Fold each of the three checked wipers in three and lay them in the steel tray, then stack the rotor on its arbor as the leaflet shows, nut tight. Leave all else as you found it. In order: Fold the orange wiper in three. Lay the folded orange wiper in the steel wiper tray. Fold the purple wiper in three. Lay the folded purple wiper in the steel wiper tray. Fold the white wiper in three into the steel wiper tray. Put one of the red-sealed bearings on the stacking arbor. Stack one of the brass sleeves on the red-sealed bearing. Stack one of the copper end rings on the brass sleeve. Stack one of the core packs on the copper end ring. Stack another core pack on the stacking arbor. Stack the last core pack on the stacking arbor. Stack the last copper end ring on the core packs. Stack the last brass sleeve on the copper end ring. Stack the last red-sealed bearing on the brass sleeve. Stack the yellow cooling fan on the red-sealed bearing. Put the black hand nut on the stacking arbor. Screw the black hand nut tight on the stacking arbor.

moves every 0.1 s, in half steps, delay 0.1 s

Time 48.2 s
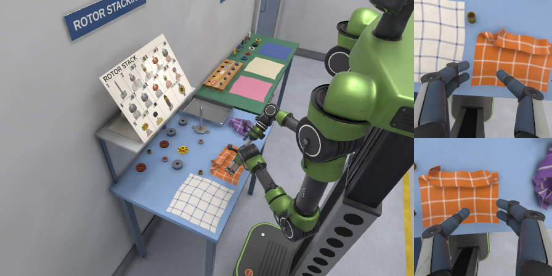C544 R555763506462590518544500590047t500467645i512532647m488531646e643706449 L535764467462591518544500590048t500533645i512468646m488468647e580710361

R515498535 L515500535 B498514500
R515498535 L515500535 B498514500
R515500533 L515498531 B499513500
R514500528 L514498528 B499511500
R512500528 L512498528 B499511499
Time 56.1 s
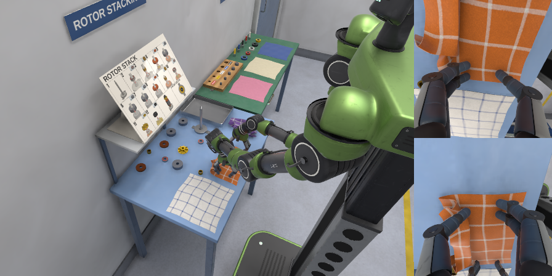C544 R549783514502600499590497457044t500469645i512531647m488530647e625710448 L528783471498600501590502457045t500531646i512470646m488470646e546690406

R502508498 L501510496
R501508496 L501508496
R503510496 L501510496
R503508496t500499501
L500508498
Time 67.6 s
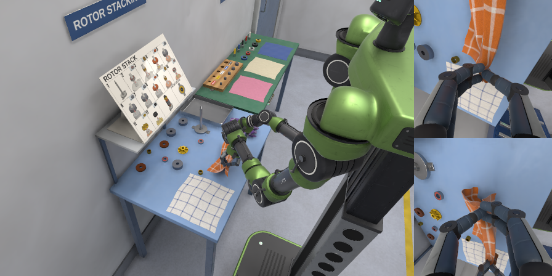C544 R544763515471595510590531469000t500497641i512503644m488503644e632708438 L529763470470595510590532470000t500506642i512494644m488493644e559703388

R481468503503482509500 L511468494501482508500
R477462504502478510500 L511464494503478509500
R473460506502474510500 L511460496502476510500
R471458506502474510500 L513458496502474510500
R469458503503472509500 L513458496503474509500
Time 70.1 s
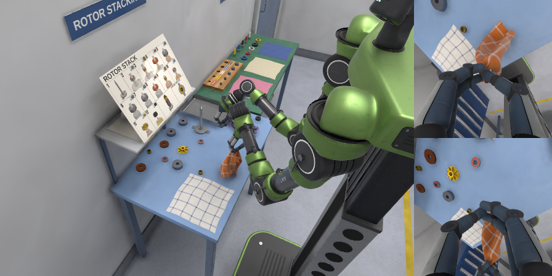C544 R521737515474596491591527532000t500497643i512503645m488503646e609709464 L537737469474596491590528532000t500506642i512495644m488493644e560703389

hold
hold
hold
hold
hold
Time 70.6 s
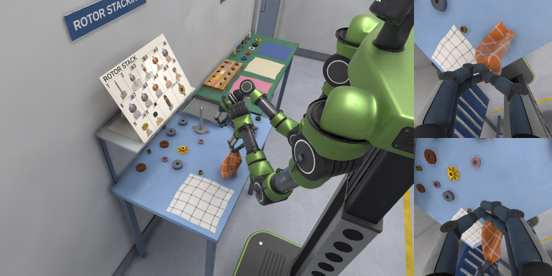C544 R521737515474596491591527532000t500496643i512504646m488504646e609709464 L537737469474596491590528532000t500506642i512495644m488493644e560703389

hold
hold
hold
hold
hold
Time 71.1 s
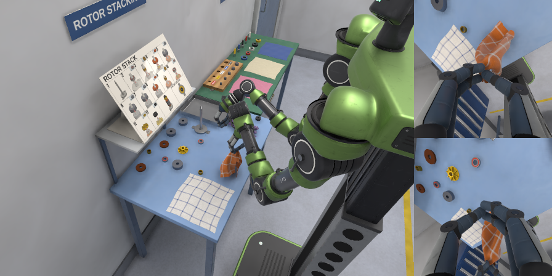C544 R521737515474596491591527532000t500496643i512504646m488504646e609709464 L537737469474596491590528532000t500506642i512495644m488493644e560703389

hold
hold
hold
hold
hold
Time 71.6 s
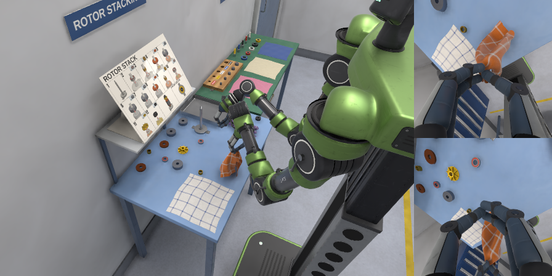C544 R521737515474596491591527532000t500496643i512504646m488504646e609709464 L537737469474596491590528532000t500506642i512495644m488493644e560703389

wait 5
R504498501502500500500 L500492498502498502500
R505498505504498503500 L500484498
R510498516506496503500t500497501i500502500m500502500 L498470500505494507500
R514498527507496505500t500494502i500505501m500505501 L496454501509492509500
R520498540511494506500t500488502i500510501m500510501 L495438507512488514500
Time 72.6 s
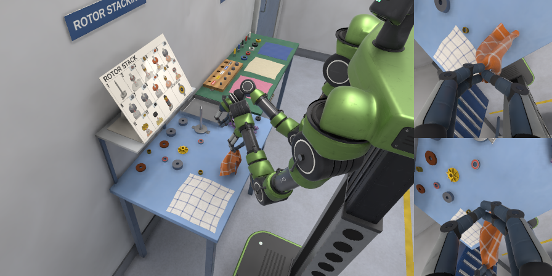C544 R522737517473596493590528533000t500495644i512505646m488505646e609709464 L537734470472596492589529534000t500506642i512495644m488493644e560703389

R525498548513492508500t500493501i500506500m500506500 L492428513515486519500
R530498555515490508500t500490500i500510500m500510500 L491426519517482521500
R533498562517490511500t500497500i500504500m500504500 L490432525519480521500
R532498564517488509500t500493500i500508500m500508500 L487444530520476515500
R534500564517488505500t500496500i500504500m500504500 L486456536523472508500
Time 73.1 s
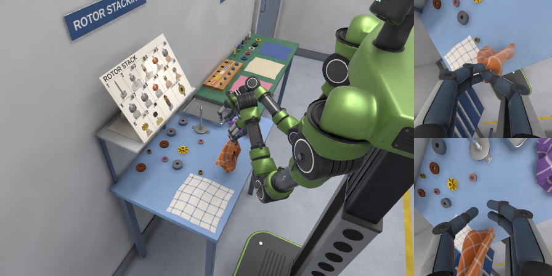C544 R527737528468595500586530541015t500483645i512516646m488515647e610709466 L534721474460592498581536547000t500506642i512495643m488493644e561702391

R532498564516486502500t500494500i500507500m500507500 L485464544524468502500
R532500564516486502500i500504500m500504500 L483470554526468500500
R531498564516486502500t500495500i500506500m500506500 L482474562527466498500
R532498564516486502500t500496500 L483478568527468498500
R532498564516484501500t500495500i500505500m500505500 L485480572527468498500
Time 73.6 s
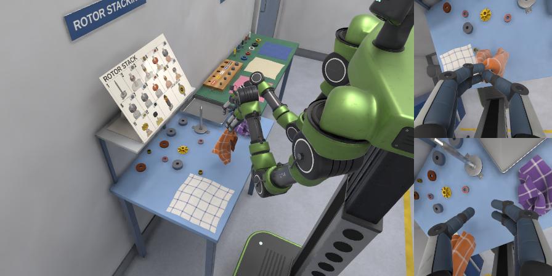C544 R533737542465593507581527552031t500476645i512524646m488523647e609707472 L531715484459591504567527569000t500506642i512495643m488493644e561700395

R534498566516484501500t500496500i500504500m500504500 L484484576527468498500
R534498566516484501500t500495500i500505500m500505500 L484488576527466498500
R534498568514486500500 L482492576527466496500
R536500570512486500500t500496500i500504500m500504500 L482494576525466496500
R535498572512486498500t500496500i500504500m500504500 L482496576525466494500
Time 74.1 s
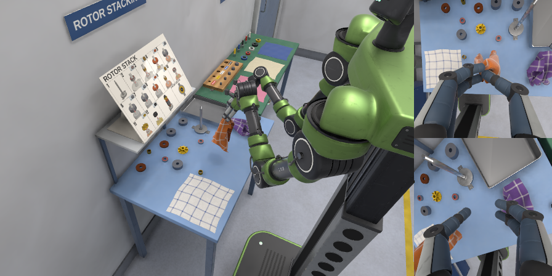C544 R539738556463592512574522563044t500469645i512530646m488530647e607705480 L527712501459591510549512586000t500506642i512495643m488493644e560696402

R537498575512486498500t500496500i500504500m500504500 L484494578524466492500
R537498575512484498500t500496500i500504500m500504500 L484496578524466492500
R537498573512486498500t500496500i500504500m500504500 L484496578524468492500
R538498569512486498500t500496500i500504500m500504500 L484496574521468493500
R533498560510488498500 L488496565519472493500
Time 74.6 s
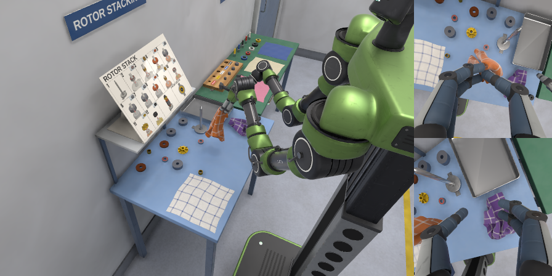C544 R546738571462591516568515572055t500463645i512535646m488535647e606701492 L523712517461591515527496596000t500506642i512495643m488493644e558690411

R528496551509490497500i500502500m500502500 L492498553517478495500
R519496535506492499500 L494498538513484496500
R513496522m500501500 L496498526508490499500
R508496511 L498498512
hold
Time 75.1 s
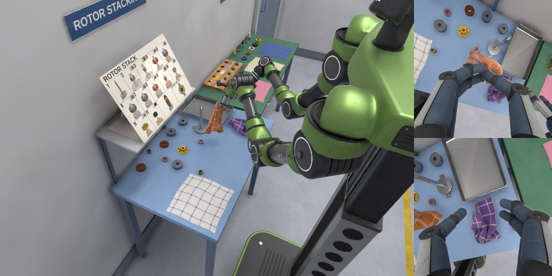C544 R551738581462591518563511577059t500461645i512537646m488537647e606697500 L521712527462591518513487598000t500506642i512495643m488493644e558685417

R502498500
L500498498502500500500
hold
hold
hold
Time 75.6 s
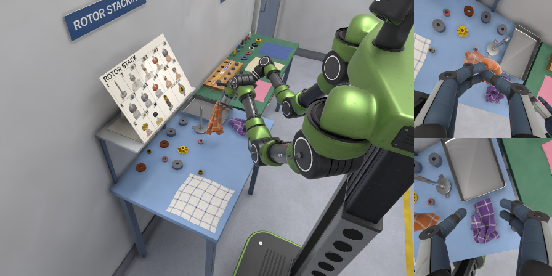C544 R551738581462591518563511577059t500461645i512537646m488538647e606696501 L521712528461590518513486598000t500506642i512495643m488493644e558684417

hold
hold
hold
hold
R501498494 L501498496 B500499500
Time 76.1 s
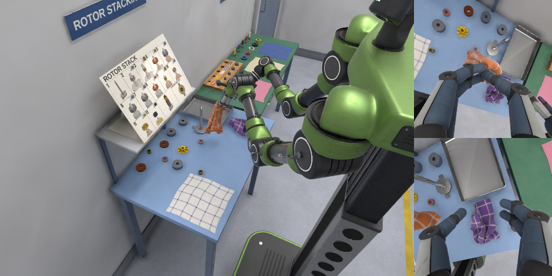C544 R551738581462591518563511577059t500461645i512537646m488538647e606696501 L521712528461590518513486598000t500506642i512495643m488493644e558685417

L501498494
B500498501
R501498494 L499498494
L499498494 B499498501
R499498492 L499498492 B499497501
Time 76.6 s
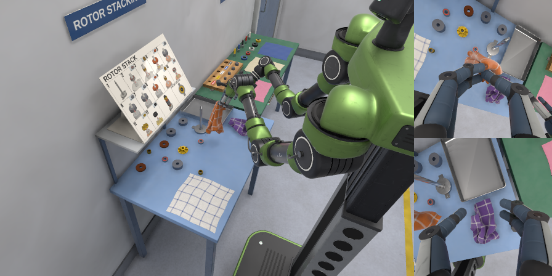C544 R551738581462591518563511577059t500461645i512537646m488538647e606696501 L521712528461590518513486598000t500506642i512495643m488493644e558685418

R501496492 L499496492 B499497502
R501498492 B499497502
R500498490500502500500 L499498492 B499496501
R500498490 L498498490500502500500 B499495501
R500498490 B499496502
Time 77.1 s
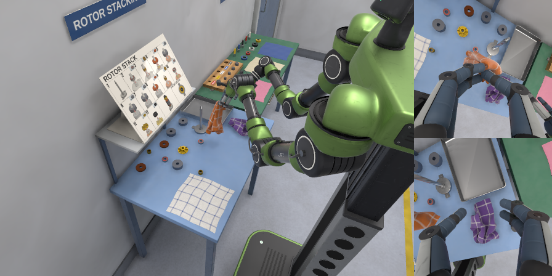C544 R551738581462591518563511577059t500461645i512537646m488538647e607697502 L521712528461590518512486598000t500506642i512495643m488493644e559685418

R500496490 L498498490 B499496502
R500496488 L498498488 B499495502
R500496488 L496498487 B499494502
R500498488500502500500 L498498490 B499494503
R500498488 L498498490500502500500 B499494503
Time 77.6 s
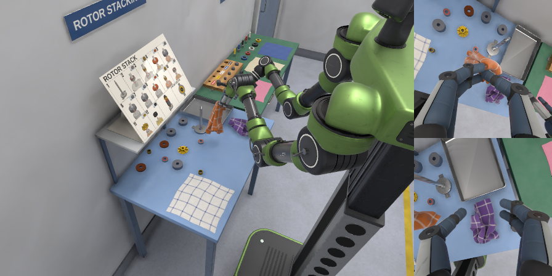C544 R551738581462591518563511577059t500461645i512537646m488538647e608698502 L521712528461590518512486598000t500506642i512495643m488493644e560686419

R500498486 L498498488 B499493503
R500498486500502500500 L496498487 B498493503
R499498484 L496498487500502500500 B498493503
R499498484 L496498485 B498492503
R499496484502502500500 L496498485 B499492503
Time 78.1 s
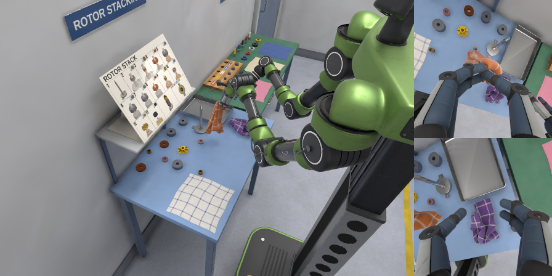C544 R551738581462591518563511577059t500461645i512537646m488538647e610699503 L521712528461590518513486598000t500506642i512495643m488493644e562687419

R499498484 L494498485500502500500 B499492503
R499498484500502500500 L494498485 B498492503
R499498482500502500500 L495498483 B498491504
R499496482500502500500 L497496483500502500500 B498491504
R499498482500502500500 L497498483 B498490504
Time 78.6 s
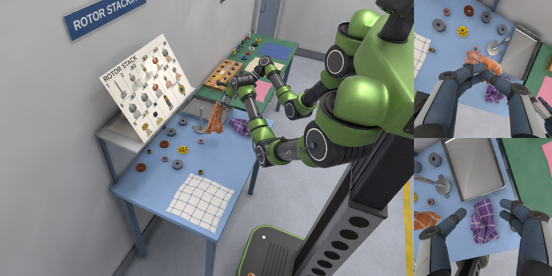C544 R551738581462591518563511577059t500461645i512537646m488538647e612701504 L521712528461590518512486598000t500506642i512495643m488493644e564689421

R499498482500502500500 L495498483500502500500 B498490504
R499498482500502500500 L495498483500502500500 B498490504
R497498479500502500500 L493498483 B498490504
R497498477500504500500 L493498481500504500500 B498489505
R499498478 L493498481 B498489505
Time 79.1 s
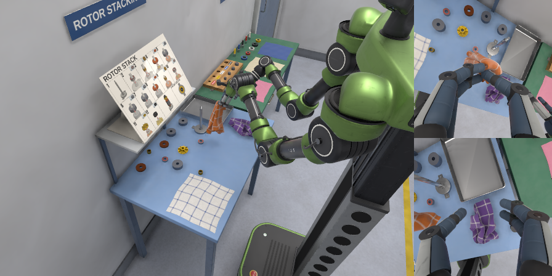C544 R551738582462591518563511577059t500461645i512537646m488538647e614702505 L521712528461591518512486598000t500506642i512495643m488493644e567690422

R499498478 L495498481 B497489505
R499496480500502500500 L495498481500502500500 B497488505
R499498478500502500500 L495498479 B497488505
R497498477 L493498479500504500500 B498488505
R498498475500502500500 L491498478 B498487505
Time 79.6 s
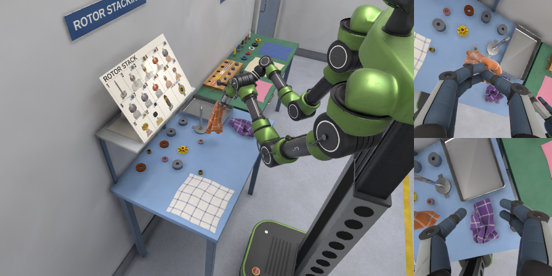C544 R551738582462591518563511577059t500461645i512537646m488538647e617703506 L522712528462591518512486598000t500506642i512495643m488493644e570692424

R496498475500504500500 L489498478 B497487505
R498498475 L491498478500502500500 B497487505
R498498475 L496498477500504500500 B498487505
R498496475502504500500 L494498477 B498487506
R498498475 L491498478 B497487506
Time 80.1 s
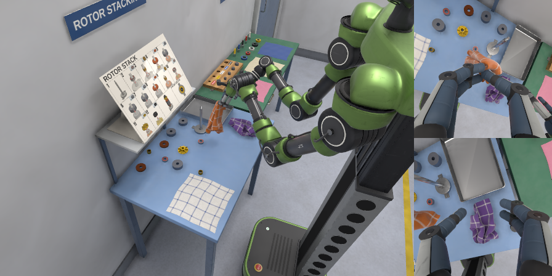C544 R551738582462591518563511577059t500461645i512537646m488538647e620705508 L522712528462591518513486598000t500506642i512495643m488493644e573694426

R498500473500504500500 L491498478500502500500 B497486506
R498498473 L492498476500504500500 B497486506
R498498473500502502500 L492498476 B497485506
R498498471500504502500 L492500476500504500500 B497485506
R498498471 L492500476 B497485506
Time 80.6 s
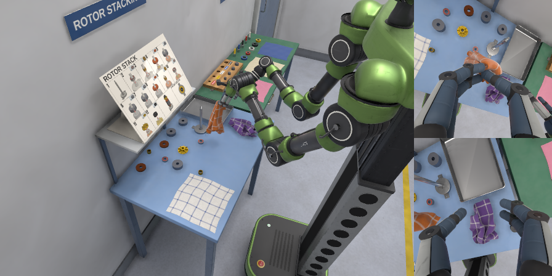C544 R551738582462591518563511577059t500461645i512537646m488538647e623706511 L521711528462591518512486598000t500506642i512495643m488493644e577695429

R496498471500504500500 L492498476500504500500 B497485506
R496498471 L490498474 B497485506
R496498471500504500500 L492498474500504500500 B497485506
R496498471 L492498474 B496485506
R498498471500504500500 L492498474500504500500 B496485507
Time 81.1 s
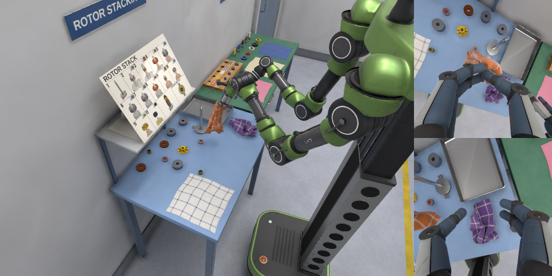C544 R551738582462591518563511577059t500461645i512537646m488538647e628708513 L521712528462591518513486598000t500506642i512495643m488493644e581697432

R498498471 L492498474 B497484507
R496496471500504500500 L490498474500504500500 B497484507
R496498471 L488498474 B497484506
R496498471500504500500 L490498474500504500500 B497484506
R499498469 L490498472 B497483507
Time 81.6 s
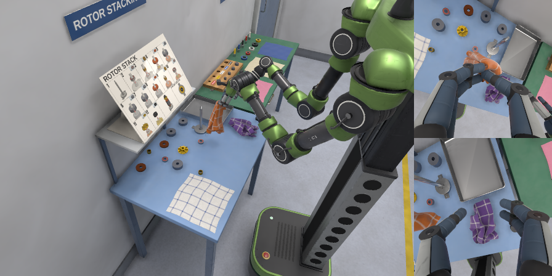C544 R551738582462591518563511577059t500461645i512537646m488538647e632708516 L521711529462591518512486598000t500506642i512495643m488493644e585698435

R497498469500504500500 L490498472500504500500 B496483507
R497498469 L490498474 B496484507
R497498469500504500500 L490498474500504500500 B497484507
R497498467502504500500 L490500472 B497483507
R497498469502504500500 L490500472500504500500 B496483507
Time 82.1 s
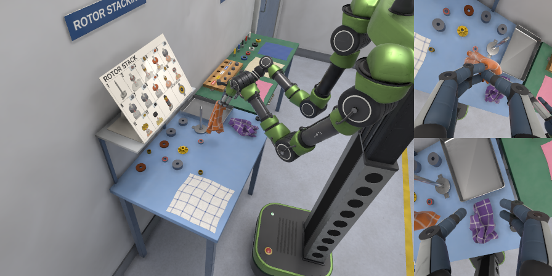C544 R551738582462591518563511577059t500461645i512537646m488538647e636709520 L521711528462591518512486598000t500506642i512495643m488493644e589699439

R499498469500504500500 L490498472500504500500 B496483507
R499498469500504502500 L490496472502504500500 B497483507
R497498467500504502500 L490498472502504500500 B497483507
R497500467500504500500 L490500472500504500500 B496483507
R495498469500504500500 L490498472500504500500 B496483507
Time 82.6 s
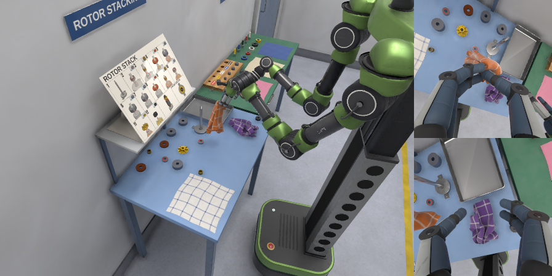C544 R551738582462591518563511577059t500461645i512537646m488538647e642710525 L521712529462591518512486598000t500506642i512495643m488493644e593700443

R497498469500504500500 L490498472500504500500 B497483507
R497498469500504500500 L490498472500504500500 B497483507
R497498469 L488500472500504500500 B496482507
R497498467500504500500 L490500472500504500500 B496482508
R499498467 L492498472500504500500 B497483508
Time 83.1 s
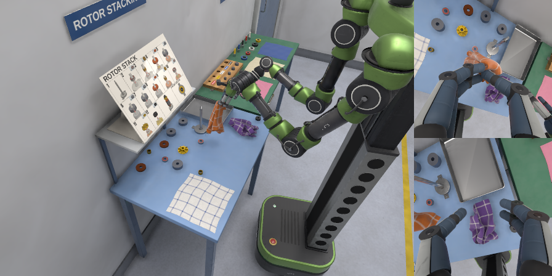C544 R551738582462591518563511577059t500461645i512537646m488538647e647710530 L521712529462591518512486598000t500506642i512495643m488493644e597701448

R497498467500504500500 L490496472500504500500 B497483507
R497498467500504500500 L488498472 B496483507
R497498469500504502500 L488498472500504500500 B496483507
R499498469500504502500 L490498472 B496483507
R499498469500504500500 L490498472500504500500 B497482507
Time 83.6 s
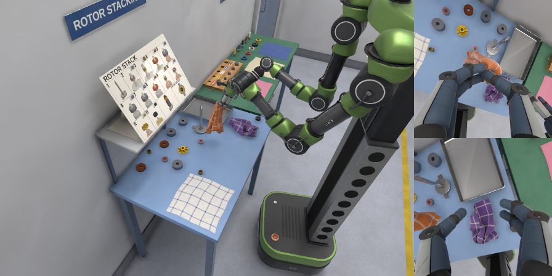C544 R551738582462591518563511577059t500461645i512537646m488538647e652710537 L521712528462591518512486598000t500506642i512495643m488493644e601701452

R497498469500504500500 L490498474500504500500 B497483507
R497498469500504500500 L490500474500504500500 B496483507
R495498469 L490500474500504500500 B496483507
R499498467500504500500 L492498472500504500500 B497483507
R499498469 L490498472500504500500 B497483507
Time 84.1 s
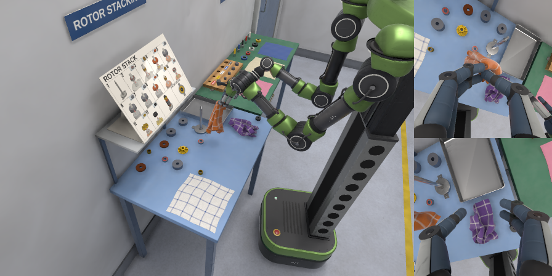C544 R551738582462591518563511577059t500461645i512537646m488538647e656710544 L522712529462591518512486598000t500506642i512495643m488493644e605702458

R497498469500504500500 L490498474500504500500 B496483507
R496498471 L490498474500504500500 B496483507
R499498469500504502500 L492498474 B497483507
R499498469500504502500 L492498474500504500500 B497483507
R497500469500504500500 L490500474500504500500 B497484507
